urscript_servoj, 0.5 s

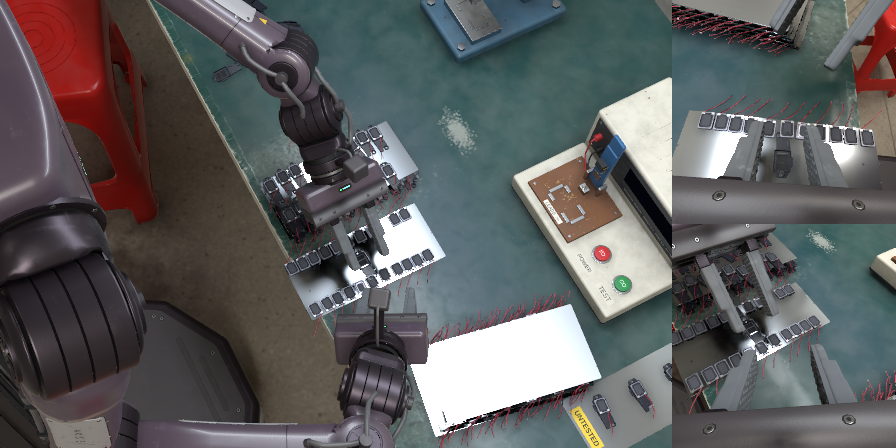R joints -12 0 26 93 -74 -31 161, 425 -176 81, 47 63 -62, 86 -49 16, 46. L joints 44 21 -85 70 -31 6 -149, 438 -94 46, 2 -75 -66, -100 -2 0, 34. Torso joints 825. Camera 124 -583 1437, 20 36 -91, 89 -46 1
servoj([-0.2102, 0.0063, 0.4561, 1.6219, -1.2991, -0.5378, 2.8054]) # right
rq_move(150) # right
servoj([0.7688, 0.3674, -1.4917, 1.2207, -0.5420, 0.1133, -2.5933]) # left
rq_move(175) # left
set_torso([0.825])

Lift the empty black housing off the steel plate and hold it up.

servoj([-0.0539, 0.0508, 0.3129, 1.3907, -1.3192, -0.6452, 2.8718]) # right
rq_move(254) # right
servoj([0.7491, 0.3957, -1.4887, 1.2315, -0.5199, 0.1303, -2.6035]) # left
